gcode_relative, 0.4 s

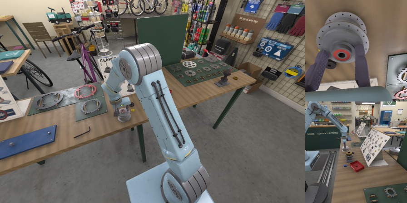R 539 145 69, -1 1 -100, 0 100 1, 48. Camera 14 151 641, 65 -29 -71, -41 -91 0

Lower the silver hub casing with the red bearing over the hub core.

G91 G1 X-0.4 Y-3.2 Z-0.9 A0.0 B0.0 C0.0 S7.6
